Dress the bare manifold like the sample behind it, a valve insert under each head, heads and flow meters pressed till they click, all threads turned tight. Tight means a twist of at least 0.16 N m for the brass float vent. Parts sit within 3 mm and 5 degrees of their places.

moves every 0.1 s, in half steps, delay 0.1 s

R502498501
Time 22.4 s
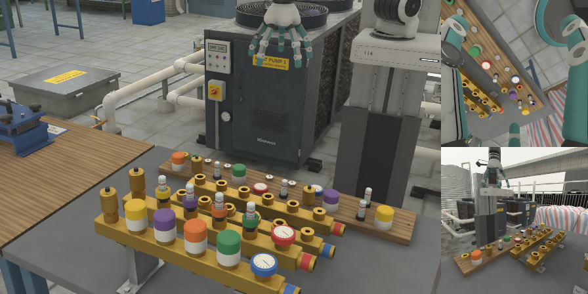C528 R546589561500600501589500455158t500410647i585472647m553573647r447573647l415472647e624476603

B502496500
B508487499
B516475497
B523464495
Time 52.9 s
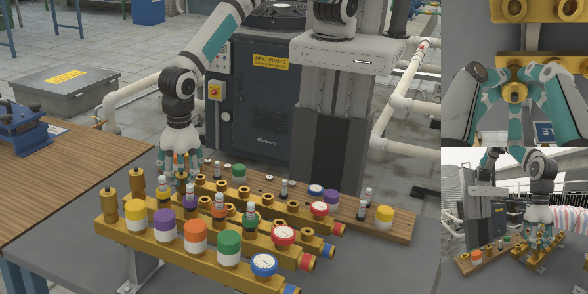C528 R479648487500600500493500400029t500479646i520493646m515517647r487519647l479493646e538532551

R499496502500606500500
R499496502498606499500
R499496502498608499500
R498496503500608500500
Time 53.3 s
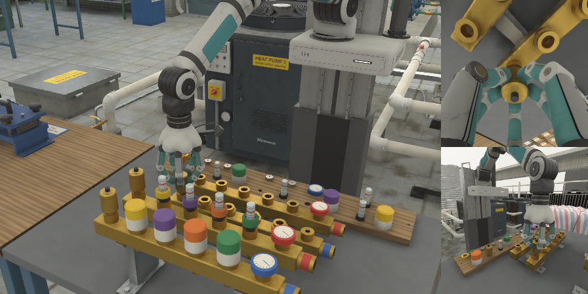C528 R479648486500600500424500435029t500479646i520493646m515517647r487519646l479493646e538532551

R498496503500606500500
R498496503500606500500
R498496503500606500500
R498496503500606500500i489506494
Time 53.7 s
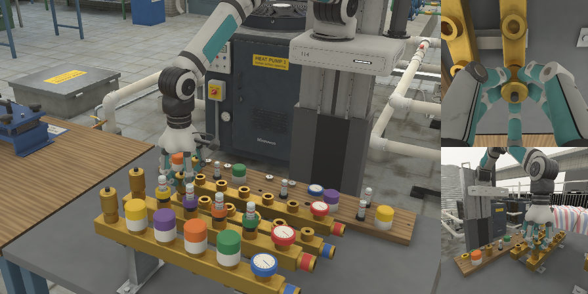C528 R479648486500600500400500508029t500479647i520492646m515517647r487519646l479493646e538532551

R499496504500606500500
R498496506500606500500
R498496506498606499500
R498496506498608499500
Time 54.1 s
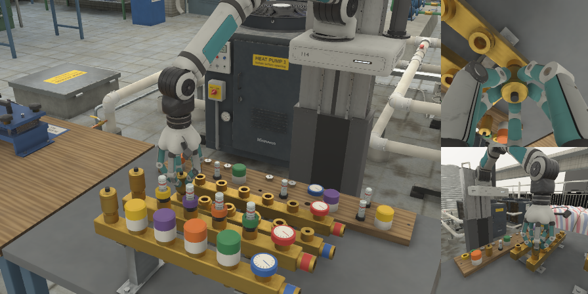C528 R478648486500600500436500577029t500479647i520492646m515517647r487519646l479493646e538532551

R499496504500608500500
R501496506501606498500
R501496506500604500500
R501496506500588500500
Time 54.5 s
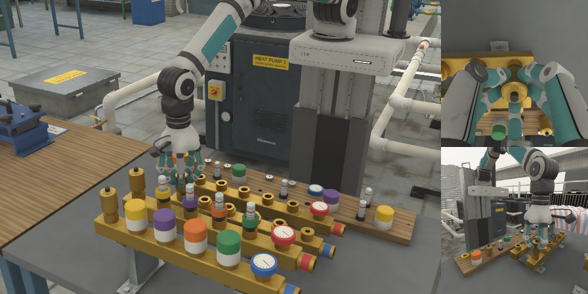C528 R478648486500600500509500600029t500479647i520492646m514517647r487519646l479493646e538532551

R501496506500564500500
R501496506500536500500
hold
R502496504500502500500
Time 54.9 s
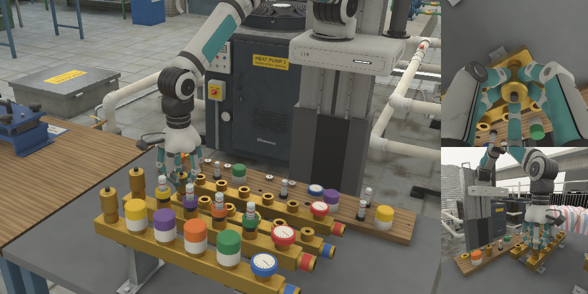C528 R478648486500600500539500592029t500479647i520492646m514517647r486519646l479493646e538532551

hold
Ri490506495m490490494r508489494l511503495
R502496504500496500500t500504498i496503498m495496497r504495497l505502498
R502496504500490500500t500499500i500499500m501500500r500501500l500501500
R502496504500482500500l499500500
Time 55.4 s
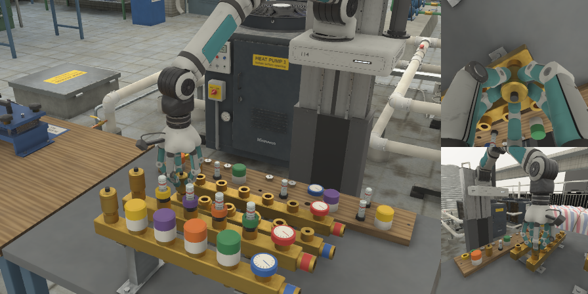C528 R478648486500600500538500592029t500478647i521492646m514517647r486519647l478492646e538532551

R502496504500474500500i501500500m501500500r500501500
R501498503500450500500t500500499m500501500r500501500l499500500
R501498503500418500500t500499499i502500499m501502499r499502499l498500499
R501498503500400500500t500495499i505499499m502504499r497504499l495499499
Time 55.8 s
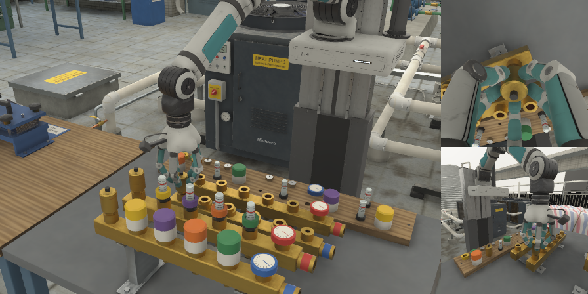C528 R478648486500600500509500600033t500476647i522492647m515518647r486520647l476492647e538532551

R501498503500394500500t500494500m502504500r498503500l495499500
R501498503500394500500t500496500i504499500l497499500
R501498503500394500500i502500501l499500501
R502498501500394500500t500501500m500501500l501500501
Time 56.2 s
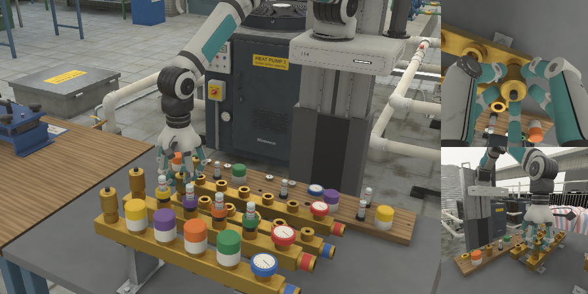C528 R478648487500600500436500577041t500471646i527491646m517522647r483524646l472491646e538533551

R502498501500394500500r500499500
R502498501499394502500
R501498503499394502500
R501498503500394500500
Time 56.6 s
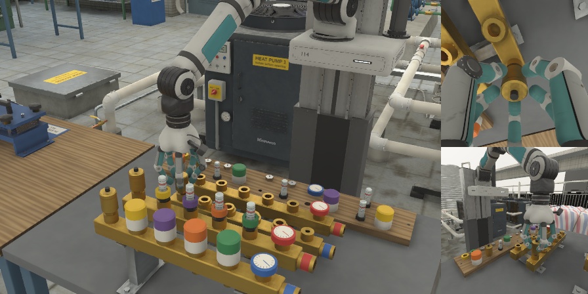C528 R478648487500600500400500508041t500472646i527491647m517523647r483523646l473491647e538532551

R501498503500394500500
R501498503500394500500
R501498503500394500500
R502498501500394500500
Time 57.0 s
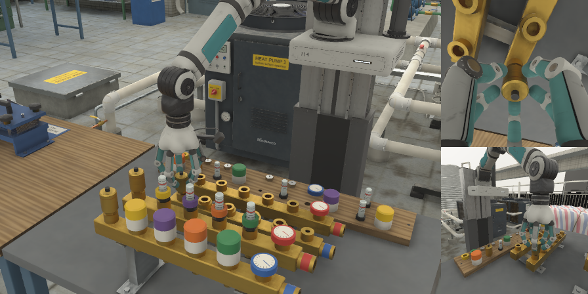C528 R478648487500600500424500435041t500472646i527491647m517523647r483523646l473491647e538533551

R502498501500394500500
R502498501499394502500
R501498503499394502500
R501498503500394500500
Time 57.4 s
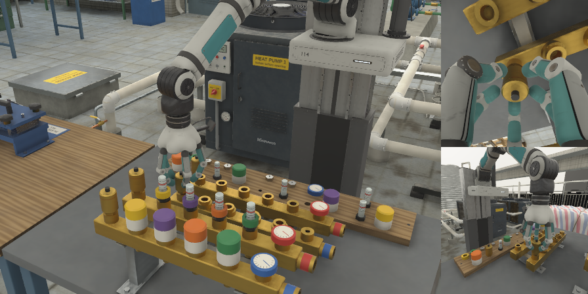C528 R478648487500600500493500400041t500472646i527491647m517523647r483523646l473491647e538532551

R501498503500394500500
R502498501500394500500
R502498501499394502500
R501498503499394502500
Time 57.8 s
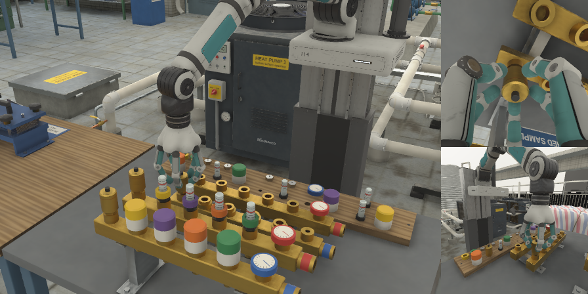C528 R478648486500600500566500425041t500472646i527491647m517523647r483523646l473491647e538533551

R501496503500394500500
R501498503500394500500
R502498501499394502500
R502498504499394502500
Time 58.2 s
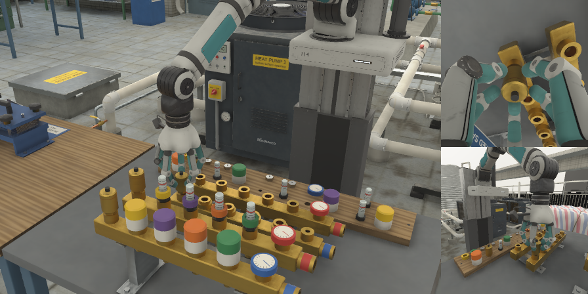C528 R478648487500600500600500495041t500472646i527491647m517523647r483523646l473491647e538533551

R502498504500406500500
R501498503500430500500
R500498500500456500500
R502498501500480500500
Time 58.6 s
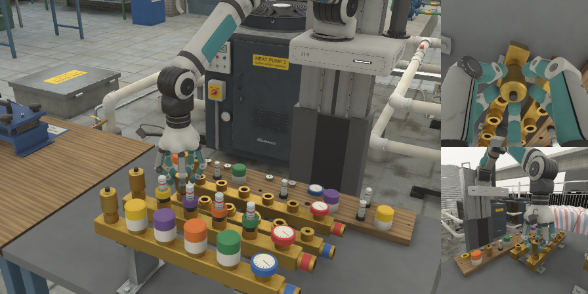C528 R478648487500600500585500553041t500472646i527491647m517523647r483523646l473491647e538533551

hold
hold
R501498503499506502500t500501500i498500500m499499500r501499500l502501500
R501498503500512500500t500504500i495502500m497497500r503496500l505502500
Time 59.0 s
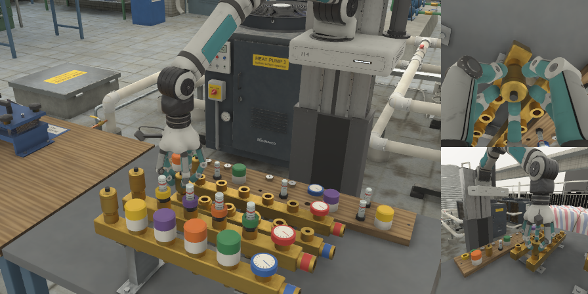C528 R478648487500600500582500557041t500472646i527491647m517523647r483523646l473491647e538532551

R501496503500518500500t500505500l505502500
R501498503500530500500i495502500m497496500r503496500l505502500
R502498501500560500500t500505500i495502500m497496500r503496500l501500499
R501498503500590500500t500501500i495501500m497496500r500499500
